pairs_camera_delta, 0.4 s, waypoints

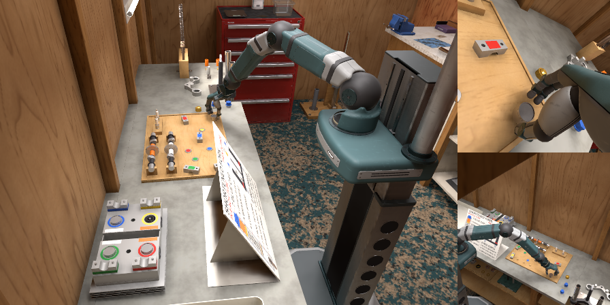R -71 -186 1643, -2 81 58, -63 -46 63, 46, tips 15 16 124, 24 77 126, 7 77 126. Base. Camera 846, 2 -81 -58

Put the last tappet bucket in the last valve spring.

position x=-1 y=+6 z=+4 rotation rx=+0.1 ry=-0.1 rz=+0.1 grip=-2 thumb thumb_x=+0 thumb_y=+2 thumb_z=+0 index index_x=+0 index_y=-2 index_z=+0 middle middle_x=+0 middle_y=-3 middle_z=+0 | base forward=+0 left=+0 turn_left=+0.0
